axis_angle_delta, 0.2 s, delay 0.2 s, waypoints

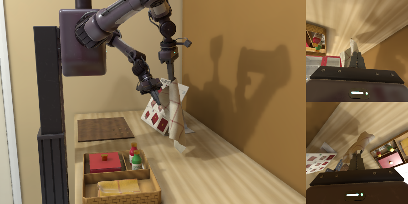R 409 -121 375, 12 13 -98, -54 -83 -18, 2. L 398 60 227, 34 -57 -75, 92 38 13, 2. Base. Camera 5 -1583 573, 21 96 -20, 98 -22 -1

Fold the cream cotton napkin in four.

right position: -1.3 -1.6 -1.7; rotation: -0.28 0.13 0.95 15.0; gripper: 0.4
left position: -0.9 1.8 3.9; rotation: 0.79 0.34 -0.51 17.2; gripper: 0.3
base: 0.1 0.1 0.0
